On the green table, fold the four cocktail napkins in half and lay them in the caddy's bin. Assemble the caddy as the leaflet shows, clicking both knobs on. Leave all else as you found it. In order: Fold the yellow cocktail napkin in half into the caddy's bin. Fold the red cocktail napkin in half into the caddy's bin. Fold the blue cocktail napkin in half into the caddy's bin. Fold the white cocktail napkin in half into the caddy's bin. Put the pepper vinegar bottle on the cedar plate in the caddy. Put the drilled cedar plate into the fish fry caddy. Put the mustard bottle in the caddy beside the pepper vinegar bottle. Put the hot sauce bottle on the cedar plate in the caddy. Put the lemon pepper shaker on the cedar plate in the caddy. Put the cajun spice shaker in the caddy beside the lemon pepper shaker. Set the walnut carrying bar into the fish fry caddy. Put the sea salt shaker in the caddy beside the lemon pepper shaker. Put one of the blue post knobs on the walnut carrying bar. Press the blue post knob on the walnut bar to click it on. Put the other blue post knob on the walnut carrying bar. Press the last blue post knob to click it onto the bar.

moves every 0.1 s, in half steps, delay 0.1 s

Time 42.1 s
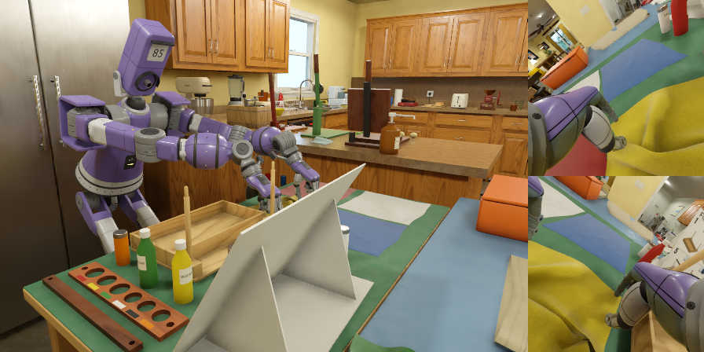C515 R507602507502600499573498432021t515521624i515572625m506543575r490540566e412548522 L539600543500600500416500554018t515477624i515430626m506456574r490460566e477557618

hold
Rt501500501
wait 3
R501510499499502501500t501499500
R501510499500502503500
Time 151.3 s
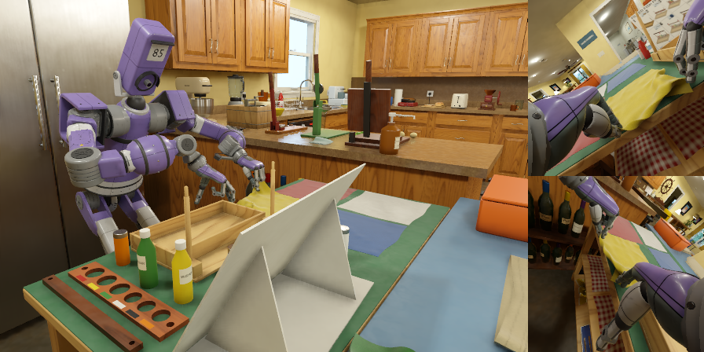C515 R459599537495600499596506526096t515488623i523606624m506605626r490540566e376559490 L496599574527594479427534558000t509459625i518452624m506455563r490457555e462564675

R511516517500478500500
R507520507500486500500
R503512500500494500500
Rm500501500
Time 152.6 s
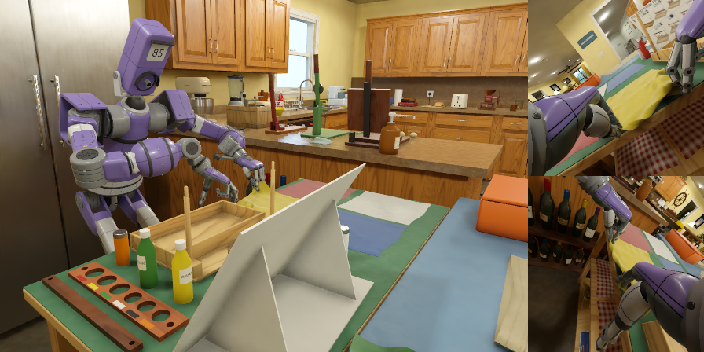C515 R461601539496600498593505536096t515488623i523606624m506606626r490540566e377560491 L496599574527594479427534558000t509459625i518452624m506455563r490457555e462564675

R487504485
R487504485m499499500
R487504485m499497501
R487504485m498496501
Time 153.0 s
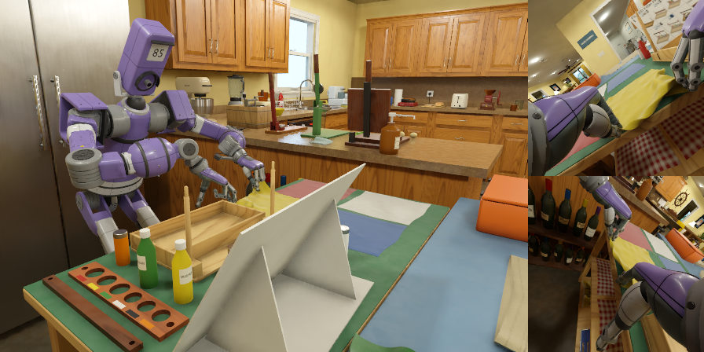C515 R459602536495600498593505537096t515488623i523606624m508612624r490540566e374560489 L496599574527594478427534558000t509459625i518452624m506455563r490457555e462564675

R487504485m498494502
R487504485m498493502
R489504483m498492502
R489504483m498490502
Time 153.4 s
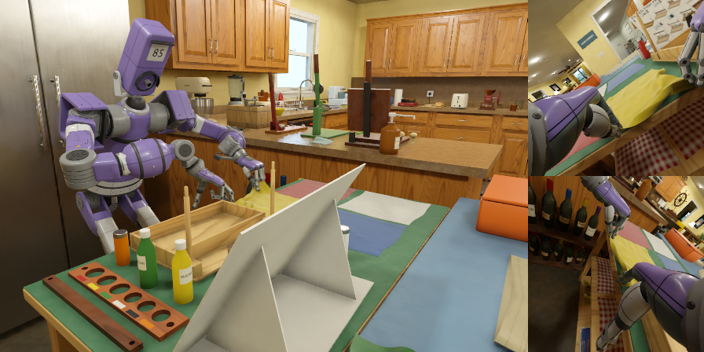C515 R456602533496600498593504537096t515488623i523606624m507612624r490540566e371560488 L496599574527594478427534558000t509459625i518452624m506455563r490457555e462564675

R486504483m498490502
R486504483m498489502
R487504482m498489502
R490506485m498489502
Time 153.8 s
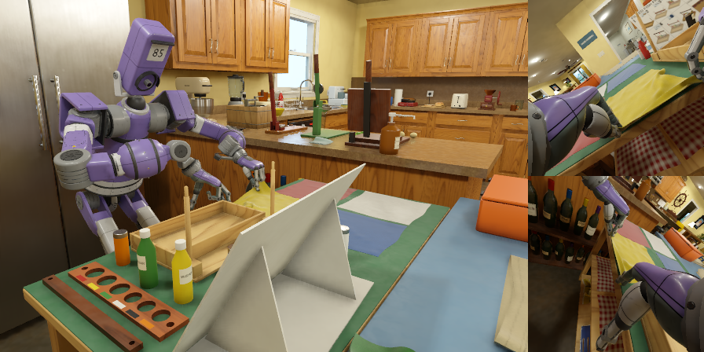C515 R454602531496600498593504537096t515488623i523606624m507608625r490540566e368560487 L496599574527594478427534558000t509459625i518452624m506455563r490457555e462564675

R493506490
hold
hold
hold
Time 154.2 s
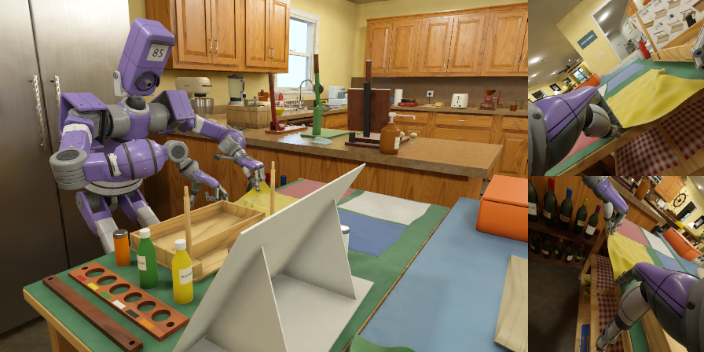C515 R453602529496600498593504537096t515488623i523606624m506605625r490540566e367560486 L496599574527594478427534558000t509459625i518452624m506455563r490457555e462564675

hold
R499494499500504500500t500505501i500495501m500493500
R497484497501510499500t500510501i500490501m501489500 L500500500500502500500
R499478499503512494500t500511501i500488501m501489500 L500500500500504500500
R499478501503514494500t500513500i500488500m501488500 L500500500500504500500
R500484503501516493500t500512500i500489500m500488500 L501500499500506500500
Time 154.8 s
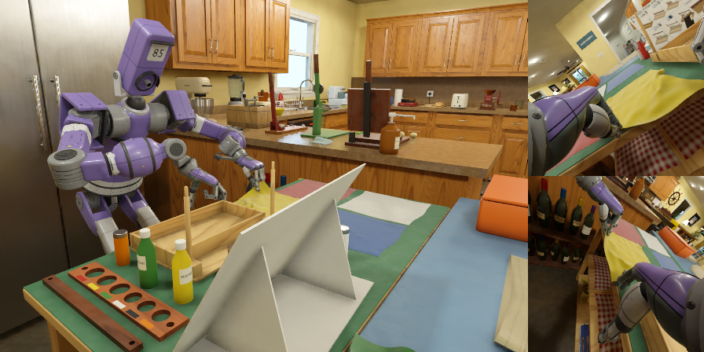C515 R453599529499600500595501531080t515498624i523594626m506593626r490540566e365559486 L496599574527594478428534560000t509459625i518452624m506455563r490457555e462564675

R503490503500518492500t500512500i500489500m500488500 L503500500500506500500
R506494506500520492500t500506500i500491500m500495500 L501500501500506500500
R509494511501522490500t500505500i500496500m500496500 L500500500500506500500
R513494515500524489500t500504500i500497500 L501498499500508500500
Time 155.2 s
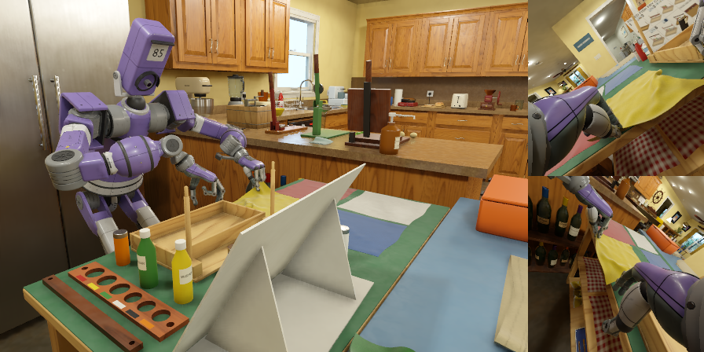C515 R454597530504600500598496518055t515511624i523581626m506581626r490540566e365561486 L496599574526594477430534563000t509459625i518452624m506455563r490457555e462562676

R517496517500526486500i500499500m500497499r500500499 L503498500500508500500
R521496521500528486500t500501500m500499500r500500499 L503498500500508500500
R526496525500530486500t500502500i500498500m500499500 L501500499500508500500
R528498528500532486500t500501500i500499500m500501500r500500501e537524525 L501500499500510500500
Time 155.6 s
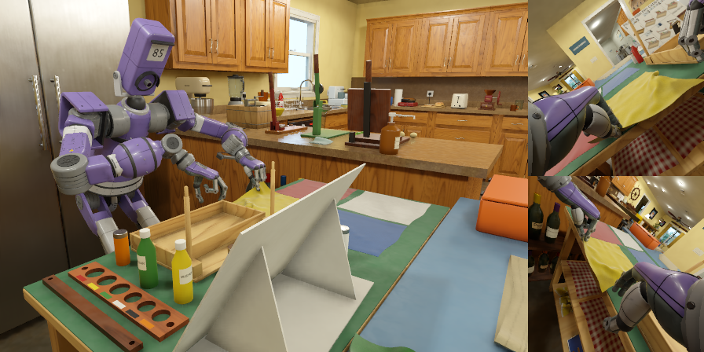C515 R458595533514599499599486499050t515514624i523580626m506579625r490540566e369565489 L496599573524594476434534567000t509459625i518453624m506455563r490457555e462560677

R528500528500532483500r500500501e538524529 L503500500500510500500
R524502527497532483500 L503498500500510500500
R523502528496532482500 L501498499499510501500
R523504528493532482500 L501498499500510500500
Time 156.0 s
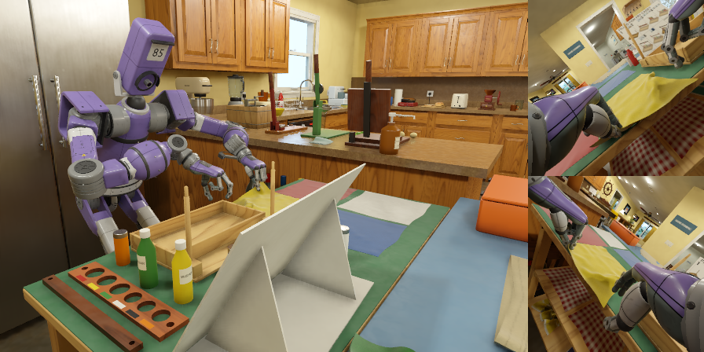C515 R464595539524597493594475476049t515515624i523579626m506580625r490540566e377571496 L497599573523594474439534571000t509459625i518453624m506455563r490457555e462558678

R521506527491530483500 L503500500500510500500
R520508525493528484500 L503500500500510500500
R519512524493526484500 L503500500500510500500
R517514523493522484500 L500500500500508500500
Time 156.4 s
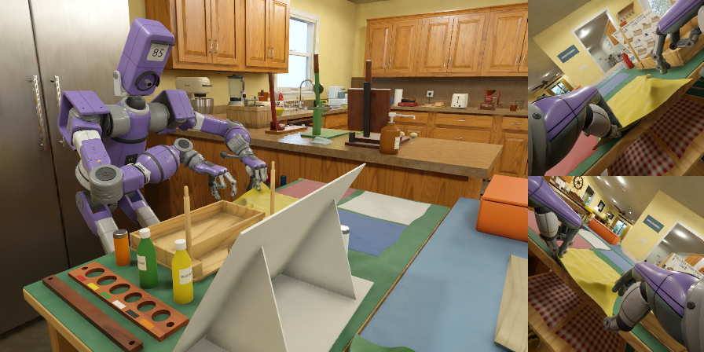C515 R469596544533593483583463458049t515515624i523579626m506580625r490540566e385577506 L497599573521594472444534576000t509459625i518453624m506455563r490457555e462556679

R517514520493520487500e530514538 L501500499500506500500
R517518514494520489500e529512537 L501498499500506500500
R518522510494518492500e521512532 L501498499500506500500
R518528504496512493500 L500500500499506501500
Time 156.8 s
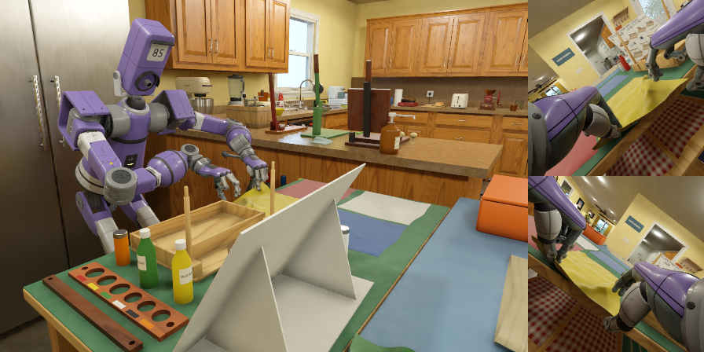C515 R472600547538589474572454449049t515515624i523579626m506580625r490540566e390580514 L497599573519594472448534578000t509459625i518453624m506455563r490457555e462555680

R520528497496508496500
R524518484497506497500 L500500500500504500500
R525508480499502499500
R517502483
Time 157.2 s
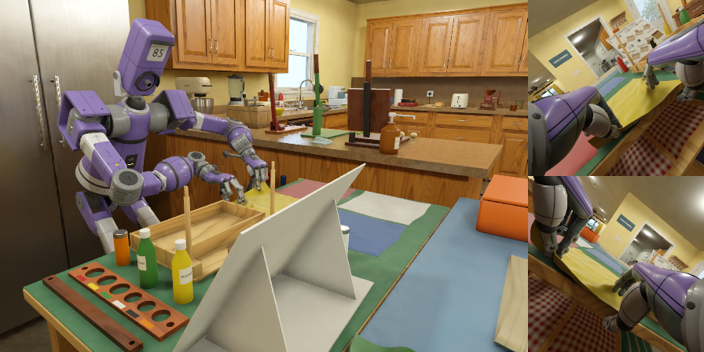C515 R477604545539587469568450446049t515515624i523579626m506580625r490540566e392582516 L497599573518594471451534580000t509459625i518453624m506455563r490457555e462555680

hold
hold
hold
hold
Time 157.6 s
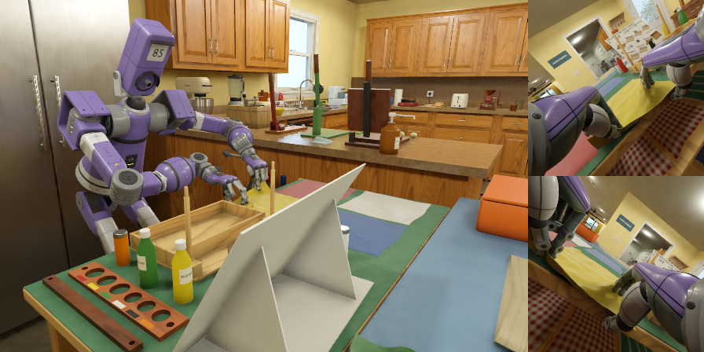C515 R478604544539587469568450446049t515515624i523579626m506580625r490540566e392581516 L497599573518594471451534580000t509459625i518453624m506455563r490457555e462555680

hold
R501498501
R503496500
R504492499
R503490497
R503490497
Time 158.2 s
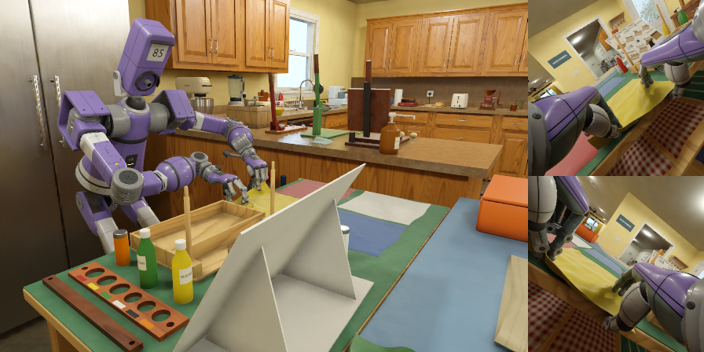C515 R479603543539587469568450446049t515515624i523579626m506580625r490540566e392581516 L497599573518594471451534580000t509459625i518453624m506455563r490457555e462555680

R501490496
R500490494
R497490494
R497490494
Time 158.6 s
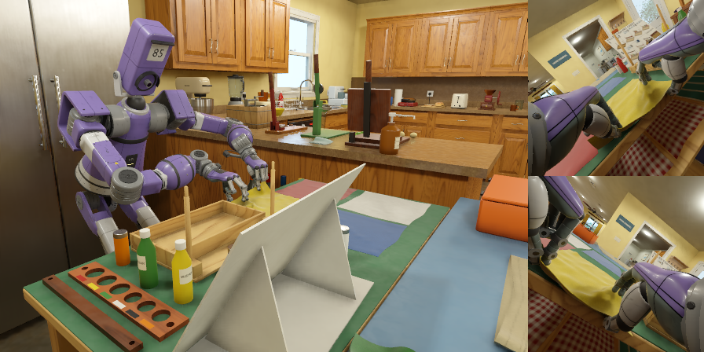C515 R479601543539587469568450446049t515515624i523579626m506580625r490540566e392580515 L497599573518594471451534580000t509459625i518453624m506455563r490457555e462555680

R497490494e500490492
R499492493
R499492490
R500494489
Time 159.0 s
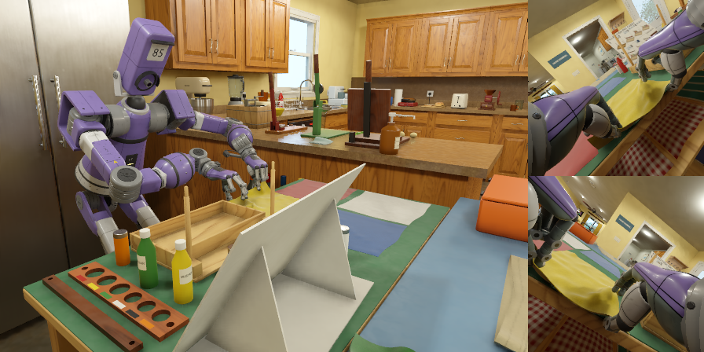C515 R479599541539587469568450446049t515515624i523579626m506580625r490540566e392579513 L497599573518594471451534580000t509459625i518453624m506455563r490457555e462555680

R500494489
R500496489
R500498489
R500500489
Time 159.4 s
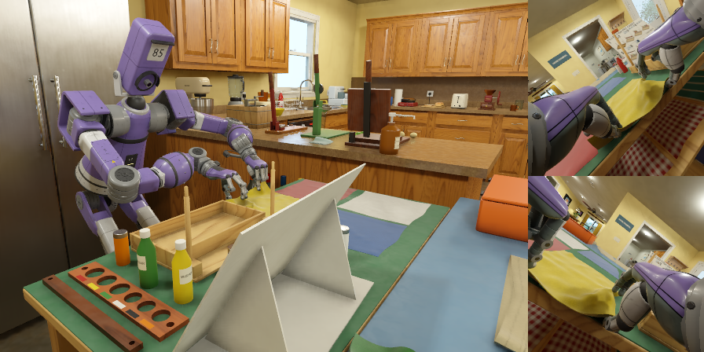C515 R479598539539587469568450446049t515515624i523579626m506580625r490540566e391578512 L497599573518594471451534580000t509459625i518453624m506455563r490457555e462555680

R500500489
R501500487
R501500490
R501500493
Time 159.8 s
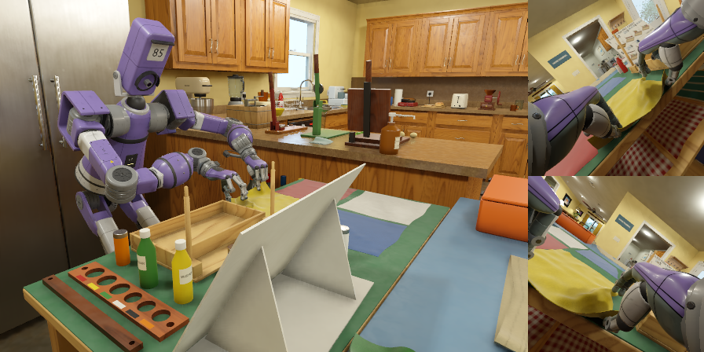C515 R479598536539587469568450446049t515515624i523579626m506580625r490540566e390578511 L497599573518594471451534580000t509459625i518453624m506455563r490457555e462555680

R501500496
hold
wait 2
R499502501501500501500t500501500i500499500m500499500
R497502503504500504500t500502500
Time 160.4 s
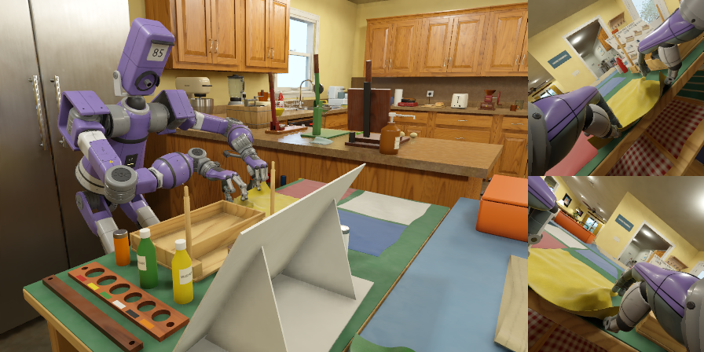C515 R479598536539587469568450446049t515515624i523579626m506580625r490540566e390578510 L497599573518594471451534580000t509459625i518453624m506455563r490457555e462555680

R497504506507500507500t500507500i500497500m500497500r500500498
R497504506506500508500t500504500i500495500m500496500r500500499
R497504506506500508500t500504500i500495500m500495500
R497502506506500508500t500504500i500494500m500495500r500500501
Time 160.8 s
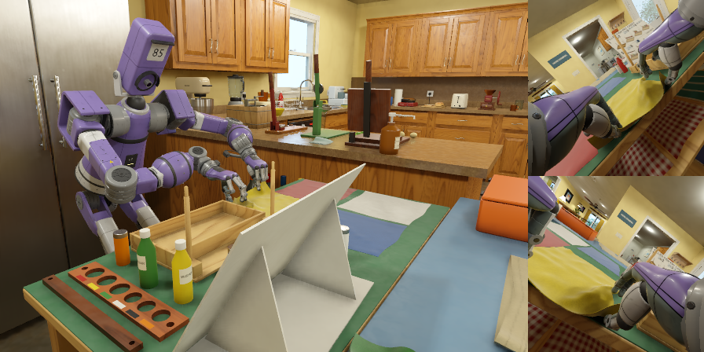C515 R478599537535590473570456444041t515519624i523575626m506576625r490540565e390578511 L497599573518594471451534580000t509459625i518453624m506455563r490457555e462555680

R496504504506500508500i500494500m500495500
R496504504506500508500t500504500i500494500m500495500
R496504504506500506500t500504500i500494500m500495500
R497504506506500506500t500504500i500494500m500495500e506494500
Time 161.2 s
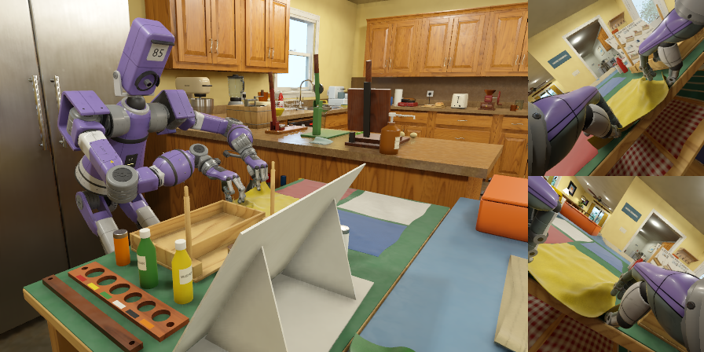C515 R477600538529593477573462442030t515524624i523568626m506570625r490540566e391578512 L497599573518594471451534580000t509459625i518453624m506455563r490457555e462555680

R499504504506500508500t500504500m500495500
R499504504506500508500t500504500m500495500
Rt500504500
Rt500503499i500497499m500499499
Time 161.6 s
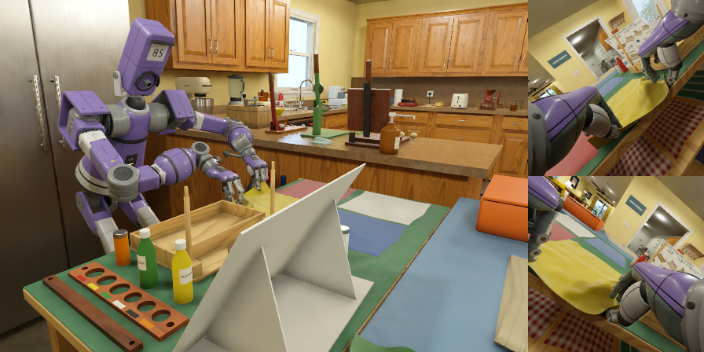C515 R477601539525595480574468441020t515528624i523563626m506564625r490540566e392577512 L497599573518594471451534580000t509459625i518453624m506455563r490457555e462555680

Rt500508498i500494499m500497499r500500498
Rt501511497i499492498m500496498r500500497
Rr500500497
Rt499496502i501505501m500502502r500500502
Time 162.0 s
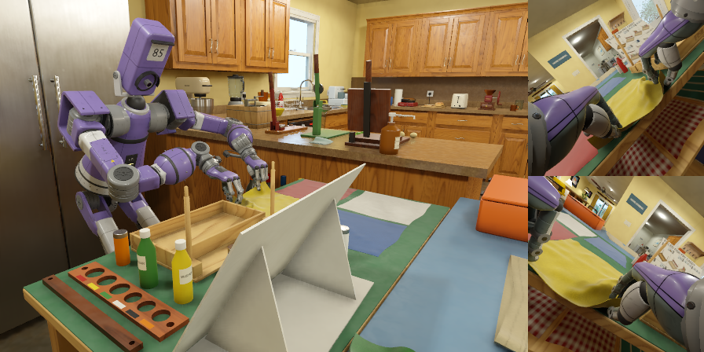C515 R477601539525595480574468441006t516537622i523556624m506560623r490540564e392577512 L497599573518594471451534580000t509459625i518453624m506455563r490457555e462555680

Rt499497502i501500501m500499502
Rt499498502
Rt500503500i500496500m500495500
Rt500504500i500496500m500495500
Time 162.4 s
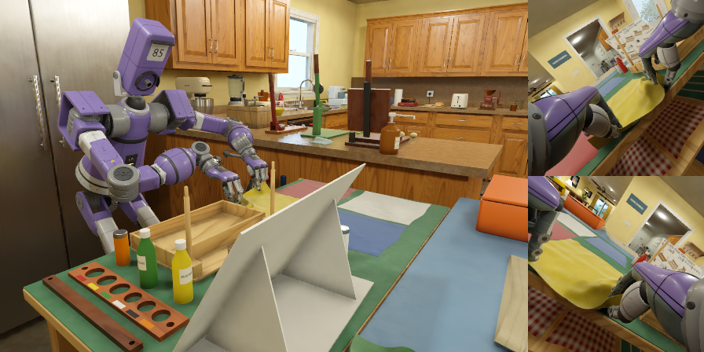C515 R476601539525595480574468441007t515535624i524556625m506559625r490540566e392577512 L497599573518594471451534580000t509459625i518453624m506455563r490457555e462555680

Rt500504500i500496500m500495500
Rt500504500i500496500m500495500
Rt500504500i500496500m500495500
Rt500504500i500496500m500495500
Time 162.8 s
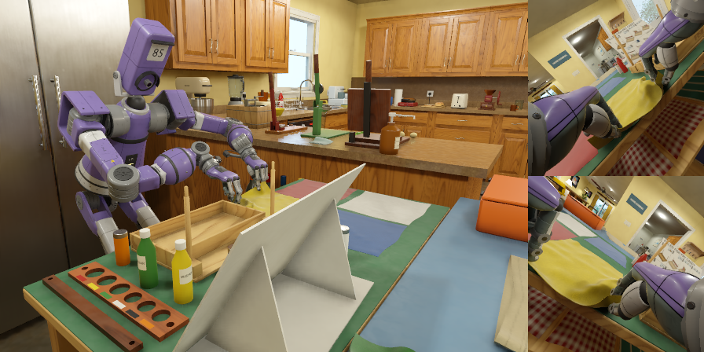C515 R476601539525595480574468441000t515539624i524552625m506553626r490540566e392577512 L497599573518594471451534580000t509459625i518453624m506455563r490457555e462555680

Rt500505500i500495499m500494500
Rt500507499
Rt500507498i499496499m499496498r500500499
Rt501513496i498494498m499494496r500500497
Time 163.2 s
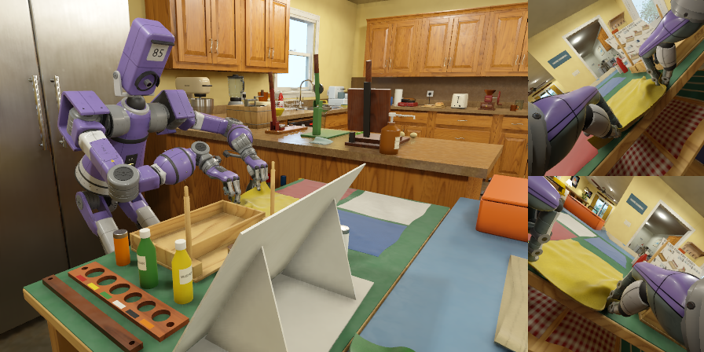C515 R476601539525595480574468441000t515539626i525550626m507551627r490540566e392577512 L497599573518594471451534580000t509459625i518453624m506455563r490457555e462555680

Rt501516494i497492497m499492495
Rr500500497
Rr500500497
hold
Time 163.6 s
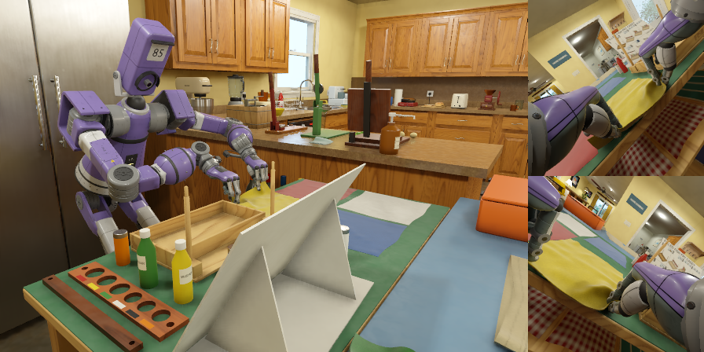C515 R476601539525595480574468441000t515540625i524549625m507550626r490540562e392577512 L497599573518594471451534580000t509459625i518453624m506455563r490457555e462555680

Rr500500497
Rr500501497
hold
Rr500501497
hold
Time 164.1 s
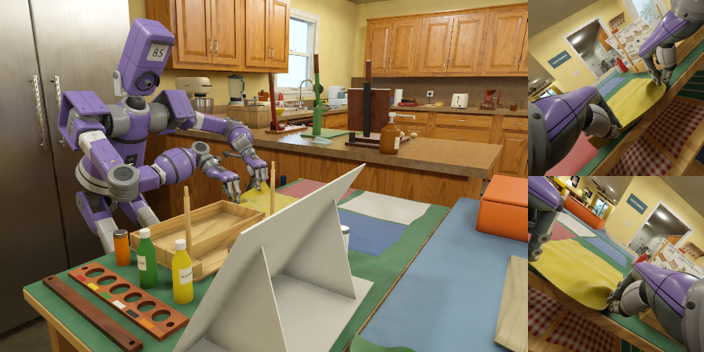C515 R476601539525595480574468441000t515540625i524549625m507550626r490541558e392577512 L497599573518594471451534580000t509459625i518453624m506455563r490457555e462555680

R497500500r500501498 L500500500500498500500
R496500499 L501502499500494500500
R491498497r500501499 L501502499500488500500
R487496496499500499500 L501502499499482499500
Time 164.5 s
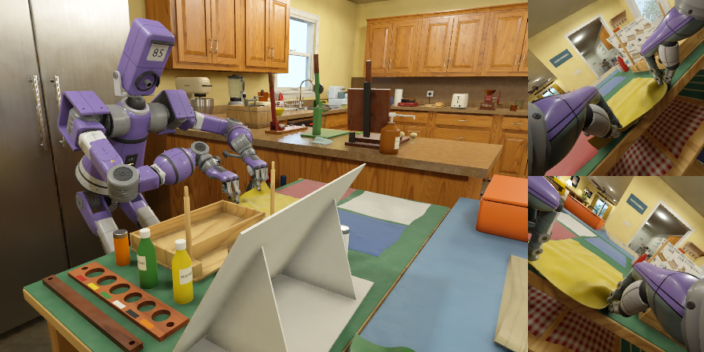C515 R476601539525595480574468441000t515540625i524549625m507550626r490543556e391577511 L498599573519594472447534578000t509459625i518453624m506455563r490457555e462556679

R484496496 L499502499497478497500
R484498496499500499500 L499504499497476497500
R487498496499502499500 L500502497497476497500
R490498499 L501502499499482499500
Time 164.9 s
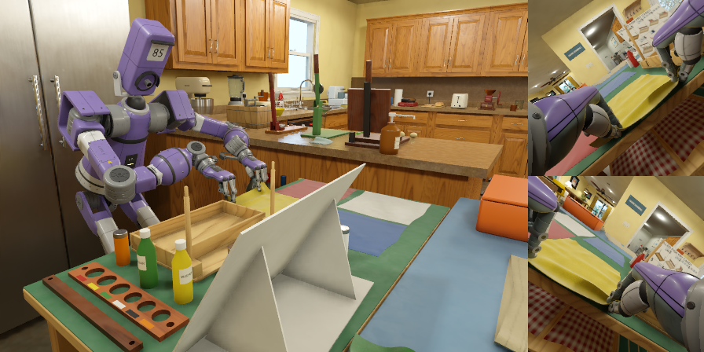C515 R473600538526594479574467441000t515540625i524549625m507550626r490543556e389578510 L498599572525593473436537567000t509459625i518453624m506455563r490457555e462561677

R493498499499500499500 L501502499499490499500
hold
L500500500500498500500
hold
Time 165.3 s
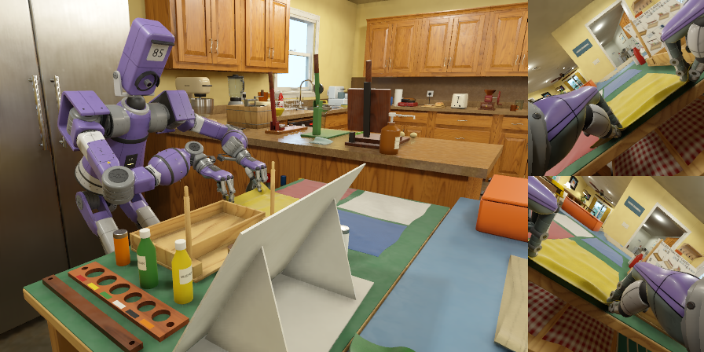C515 R472600538527594479574466441000t515540625i525549625m507550626r490543556e388578509 L498600572527593474433537564000t509459625i518453624m506455563r490457555e462563676

hold
Lt507486496i501509496m500500501r500500501
Lt506496498i499499499m500501505r500502505
Lt506507499i498487501m500501509r500500507
Lt506511499i497480502m500499508r500502508
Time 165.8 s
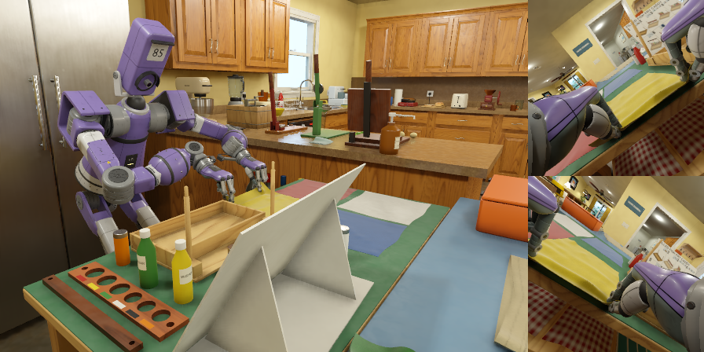C515 R472600538527594479574466441000t515540625i524549625m507550626r490543556e388578509 L498600572527593474433537564000t510461625i517450625m506456568r490458560e462563676

Lt506511499i498483500m500500506r500501506
Lt502507500i499492500m500501503
Lt500502500i500499499m500501501
Li500501500m500500501
